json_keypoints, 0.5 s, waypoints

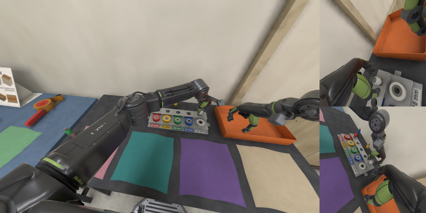R 441 -287 1018, 0 0 -100, 84 55 0, 52, tips 15 13 125, 24 80 126, 6 81 126, -10 40 66, -21 39 59. L 594 -175 939, 3 3 -100, -75 66 0, 50, tips 15 -14 124, 24 -79 126, 6 -80 125, -10 -40 66, -22 -39 59. Base. Head 9 43. Camera 105 9 1398, 72 11 -69, 15 -99 0
{"right": {"points": [440.2, -286.3, 1137.7, 410.7, -306.4, 1017.7, 470.9, -267.1, 1017.8], "thumb": [15.4, 13.4, 124.7], "index": [23.7, 80.1, 125.7], "middle": [5.8, 80.7, 125.8], "ring": [-9.7, 40.4, 66.0], "little": [-21.1, 38.9, 59.4]}, "left": {"points": [590.2, -179.5, 1058.5, 567.6, -152.5, 938.6, 620.3, -198.5, 938.7], "thumb": [14.6, -14.5, 124.1], "index": [23.7, -79.2, 125.7], "middle": [6.4, -79.6, 125.3], "ring": [-9.9, -39.9, 65.8], "little": [-21.5, -39.0, 59.3]}, "base": [0.0, 0.0, 0.000], "head": [0.150, 0.758]}

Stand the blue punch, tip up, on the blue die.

{"right": {"points": [440.0, -286.2, 1137.9, 410.5, -306.4, 1017.8, 470.7, -267.1, 1018.0], "thumb": [15.3, 12.7, 124.7], "index": [23.7, 80.4, 125.7], "middle": [5.8, 80.5, 125.8], "ring": [-9.7, 40.6, 65.5], "little": [-21.6, 38.9, 59.3]}, "left": {"points": [601.1, -122.1, 1107.0, 574.8, -98.0, 986.9, 633.7, -139.2, 987.2], "thumb": [14.6, -13.3, 124.0], "index": [23.7, -80.0, 125.7], "middle": [6.4, -80.4, 125.2], "ring": [-9.9, -39.8, 65.7], "little": [-21.4, -39.1, 58.8]}, "base": [-0.1, 0.1, 0.000]}
